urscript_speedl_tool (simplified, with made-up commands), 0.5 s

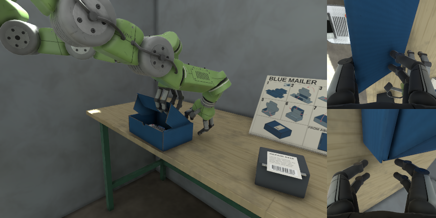R 151 313 821, -17 84 52, -67 -49 55, 60, tips 18 -38 146, 18 38 147, -18 38 146, -18 -38 147. L 27 223 764, 1 100 1, 72 -2 69, 37, tips 19 26 146, 18 -27 146, -18 -29 146, -18 25 145. Base. Camera 1165, 0 28 96, 100 -1 0

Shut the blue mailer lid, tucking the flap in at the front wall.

right: speedl(in_tool([0.000, 0.000, 0.000, 0.00, 0.00, 0.00]), a=5)
right: rq_move(134)
right: set_thumb([0.000, 0.000, 0.000])
right: set_index([0.000, 0.000, 0.000])
right: set_middle([0.000, 0.000, 0.000])
right: set_ring([0.000, 0.000, 0.000])
left: speedl(in_tool([0.000, 0.000, 0.000, 0.00, 0.00, 0.00]), a=5)
left: rq_move(160)
left: set_thumb([0.000, 0.007, 0.000])
left: set_index([0.000, -0.011, 0.000])
left: set_middle([0.000, -0.011, 0.001])
left: set_ring([0.000, 0.013, 0.002])
set_base([0.000, 0.000, 0.000])
